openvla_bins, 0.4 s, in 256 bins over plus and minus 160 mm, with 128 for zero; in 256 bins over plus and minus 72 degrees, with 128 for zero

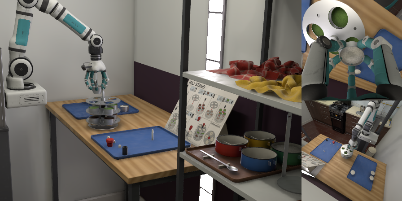R -294 -74 2340, 2 98 20, -1 -20 98, 52, tips 0 -33 146, 32 -11 146, 20 28 146, -20 27 146, -32 -10 146. Base. Camera 707, 2 -97 -24

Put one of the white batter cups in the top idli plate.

128 155 134 128 128 128 59 128 128 128 128 128 128 128 128 128 128 128 128 128 128 128 128 128 128
